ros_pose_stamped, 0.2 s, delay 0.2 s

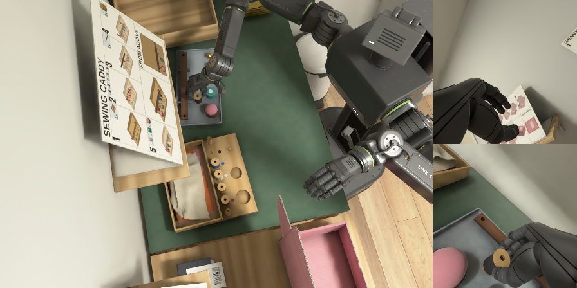R 528 -328 43, 0 0 -100, 92 -39 0, 19, tips 12 23 104, 21 55 106, 6 54 105, -8 33 49, -18 33 44. L 492 240 491, 84 4 -54, -54 -3 -84, 26, tips 13 -20 104, 18 -59 105, 4 -59 105, -11 -60 102, -23 -61 92. Base. Camera 776 379 1458, -14 -33 -93, -87 49 -4
right_pose: {position: {x: 0.5283, y: -0.3279, z: 0.0428}, orientation: {x: -0.834, y: -0.552, z: -0.001, w: 0.001}}
right_gripper: {position: 0.0189}
right_thumb: {thumb_x: 0.0123, thumb_y: 0.0230, thumb_z: 0.1042}
right_index: {index_x: 0.0212, index_y: 0.0554, index_z: 0.1056}
right_middle: {middle_x: 0.0058, middle_y: 0.0536, middle_z: 0.1047}
right_ring: {ring_x: -0.0084, ring_y: 0.0333, ring_z: 0.0488}
right_little: {little_x: -0.0181, little_y: 0.0334, little_z: 0.0437}
left_pose: {position: {x: 0.4917, y: 0.2402, z: 0.4906}, orientation: {x: -0.637, y: 0.605, z: -0.330, w: 0.345}}
left_gripper: {position: 0.0262}
left_thumb: {thumb_x: 0.0128, thumb_y: -0.0202, thumb_z: 0.1044}
left_index: {index_x: 0.0179, index_y: -0.0587, index_z: 0.1052}
left_middle: {middle_x: 0.0036, middle_y: -0.0593, middle_z: 0.1052}
left_ring: {ring_x: -0.0107, ring_y: -0.0597, ring_z: 0.1024}
left_little: {little_x: -0.0231, little_y: -0.0608, little_z: 0.0921}
base: {forward: 0.0000, left: 0.0000, turn_left: 0.000}

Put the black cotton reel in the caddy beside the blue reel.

right_pose: {position: {x: 0.5284, y: -0.3240, z: 0.0867}, orientation: {x: -0.827, y: -0.562, z: 0.003, w: -0.001}}
right_gripper: {position: 0.0044}
right_thumb: {thumb_x: 0.0151, thumb_y: 0.0439, thumb_z: 0.0972}
right_index: {index_x: 0.0188, index_y: 0.0426, index_z: 0.1016}
right_middle: {middle_x: 0.0052, middle_y: 0.0447, middle_z: 0.1007}
right_ring: {ring_x: -0.0083, ring_y: 0.0349, ring_z: 0.0473}
right_little: {little_x: -0.0183, little_y: 0.0351, little_z: 0.0423}
left_pose: {position: {x: 0.4916, y: 0.2403, z: 0.4906}, orientation: {x: -0.636, y: 0.605, z: -0.330, w: 0.345}}
left_gripper: {position: 0.0259}
left_thumb: {thumb_x: 0.0129, thumb_y: -0.0200, thumb_z: 0.1044}
left_index: {index_x: 0.0178, index_y: -0.0582, index_z: 0.1054}
left_middle: {middle_x: 0.0036, middle_y: -0.0593, middle_z: 0.1053}
left_ring: {ring_x: -0.0107, ring_y: -0.0591, ring_z: 0.1017}
left_little: {little_x: -0.0230, little_y: -0.0606, little_z: 0.0921}
base: {forward: -0.0001, left: -0.0001, turn_left: 0.000}
